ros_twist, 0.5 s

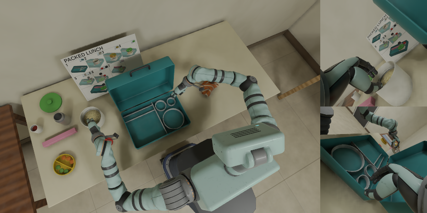R 512 -40 871, 0 0 -100, 1 100 0, 25, tips 13 21 104, 18 58 105, 4 58 105. L 556 470 886, 47 10 -88, -86 -18 -48, 22, tips 13 -22 104, 18 -57 105, 4 -58 106. Base. Camera 227 273 1823, 27 -18 -95, -44 -89 5

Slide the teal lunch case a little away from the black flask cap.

right_twist: {linear: {x: 0.002, y: -0.001, z: -0.056}, angular: {x: 0.00, y: 0.00, z: 0.00}}
right_gripper: {position: 0.026}
right_thumb: {thumb_x: 0.000, thumb_y: 0.000, thumb_z: 0.000}
right_index: {index_x: 0.000, index_y: 0.000, index_z: 0.000}
right_middle: {middle_x: 0.000, middle_y: 0.000, middle_z: 0.000}
left_twist: {linear: {x: 0.001, y: 0.000, z: 0.000}, angular: {x: 0.00, y: 0.00, z: 0.00}}
left_gripper: {position: 0.024}
left_thumb: {thumb_x: 0.000, thumb_y: 0.000, thumb_z: 0.000}
left_index: {index_x: 0.000, index_y: 0.000, index_z: 0.000}
left_middle: {middle_x: 0.000, middle_y: -0.001, middle_z: -0.002}
cmd_vel: {linear: {x: 0.000, y: 0.000}, angular: {z: 0.000}}
